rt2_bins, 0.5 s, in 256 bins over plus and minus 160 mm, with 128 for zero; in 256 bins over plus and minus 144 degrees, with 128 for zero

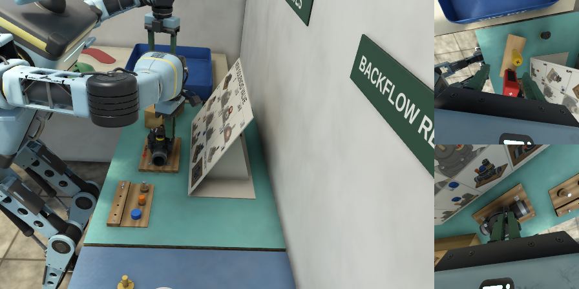R 459 -72 106, 0 0 -100, -28 -96 0, 8. L 389 234 250, 0 0 -100, 95 -32 0, 69. Base. Camera 580 -1047 703, 2 84 -54, 100 3 8

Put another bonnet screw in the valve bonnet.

0 128 128 121 128 128 128 240 128 128 128 128 128 128 95 128 128 128
